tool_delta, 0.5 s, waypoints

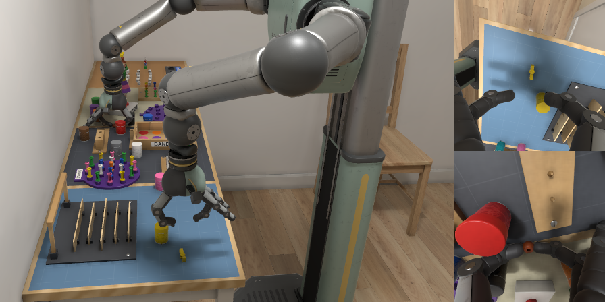R -370 722 1612, -5 99 16, -100 -5 0, 12, tips 0 -17 128, 23 97 134, 0 13 130, -23 94 136. L -63 627 897, 3 100 1, -95 3 -31, 39, tips 0 29 129, 23 -103 129, 0 -28 130, -23 -102 129. Base. Camera 723, 2 44 90, 100 -5 0

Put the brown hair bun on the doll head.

R494502462500500499488t500503499i500491506m500494498r500491506 L500500500500500500499t500500500i500500500m500500500r500500500 B500500500
